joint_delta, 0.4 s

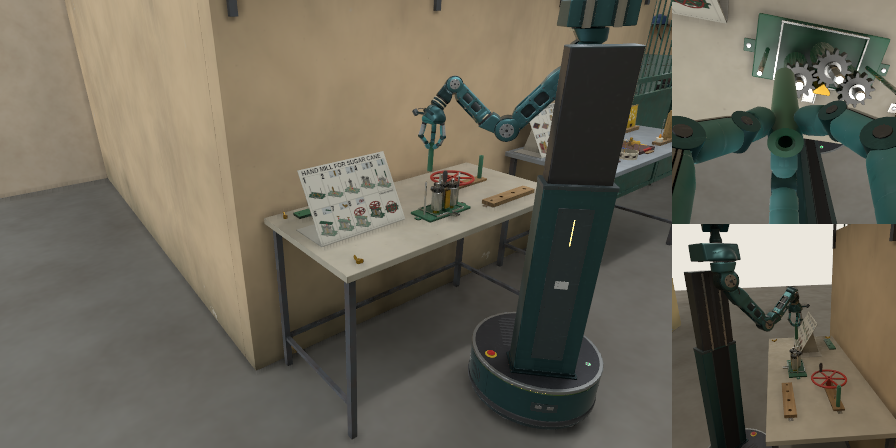R joints -81 33 100 21 -97 154, 118 494 306, 1 2 -100, 44 -90 -1, 14, tips 0 -15 151, 14 8 151, -13 7 151. Torso joints 813. Base. Camera -1749 505 797, 89 19 -41, 19 -98 -3

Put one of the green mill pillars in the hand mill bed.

R465498446504548471486t500520489i473485481m525489484 B500500500
